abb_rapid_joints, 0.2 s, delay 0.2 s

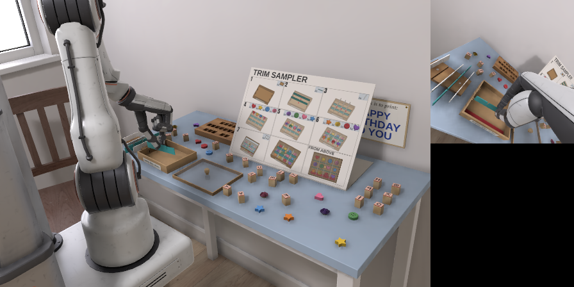R joints -55 1 128 -67 57 79, 419 293 71, 1 -13 -99, 99 -11 3, 0, tips 22 57 176, 23 75 178, 9 64 89, -14 62 80, -32 60 72. Torso joints 418. Base. Camera -289 -693 623, 63 64 -43, 68 -73 -8
MoveAbsJ [-55.2,1.1,128.5,-67.3,57.3,78.9], vmax, fine, tool0;
g_MoveTo 0.0;
Set_thumb [22.0,57.2,175.9];
Set_index [23.3,75.3,178.2];
Set_middle [9.2,64.2,89.2];
Set_ring [-14.3,61.6,79.5];
Set_little [-31.5,59.9,71.9];
Set_torso [417.9];
Set_base [0.0,0.0,0.0];

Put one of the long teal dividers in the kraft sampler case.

MoveAbsJ [-55.2,1.4,128.3,-67.2,57.1,79.1], vmax, fine, tool0;
g_MoveTo 0.3;
Set_thumb [23.6,66.2,172.9];
Set_index [24.9,66.7,175.0];
Set_middle [9.1,63.6,89.4];
Set_ring [-14.7,61.2,79.8];
Set_little [-30.7,59.3,72.2];
Set_base [0.2,0.1,0.0];
